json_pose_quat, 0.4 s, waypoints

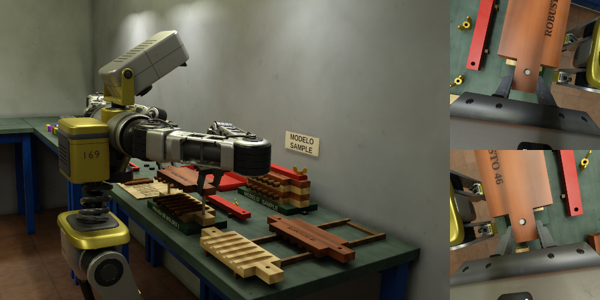R 281 -127 1003, 0 39 -92, 100 0 0, 44. L 280 169 1003, 0 -48 -88, -100 0 0, 44. Base. Camera -403 -1316 1400, 52 83 -19, 85 -53 3
{"right": {"position": [0.281, -0.127, 1.003], "rotation": [0.139, -0.693, -0.693, -0.140], "gripper": 0.044}, "left": {"position": [0.280, 0.169, 1.003], "rotation": [0.174, 0.685, -0.686, 0.174], "gripper": 0.044}, "base": [0.000, 0.000, 0.000]}

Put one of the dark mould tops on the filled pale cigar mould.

{"right": {"position": [0.281, -0.127, 0.993], "rotation": [0.139, -0.693, -0.693, -0.141], "gripper": 0.030}, "left": {"position": [0.280, 0.170, 0.992], "rotation": [0.172, 0.686, -0.686, 0.171], "gripper": 0.030}}
